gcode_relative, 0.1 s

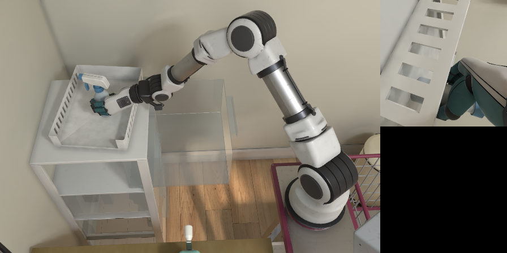R 933 -488 278, 68 -60 -41, 67 75 1, 45, tips 13 15 124, 21 75 125, 4 74 125, -12 74 122. Camera 637 414 1260, 0 -62 -78, -100 4 -2

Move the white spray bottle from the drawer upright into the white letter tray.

G91 G1 X0.0 Y0.0 Z0.0 A0.0 B0.0 C0.0 S29.8
M100 (thumb) -0.1 -14.2 4.2
M100 (index) 1.1 8.3 2.8
M100 (middle) -0.2 4.2 1.1
M100 (ring) 0.4 2.8 0.8
